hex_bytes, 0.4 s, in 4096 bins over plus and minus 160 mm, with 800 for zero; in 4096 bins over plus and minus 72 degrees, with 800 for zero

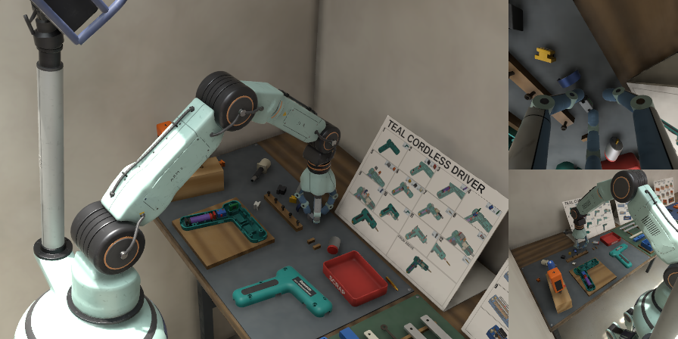R 164 1243 1486, 0 100 1, 84 0 -54, 33, tips 0 -24 147, 21 12 147, -21 12 146. Base. Camera 1263, 0 59 80, 100 0 0

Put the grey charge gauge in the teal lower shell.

800800800800800800D6D80083D7FC80080080083D7DB7FF800800800
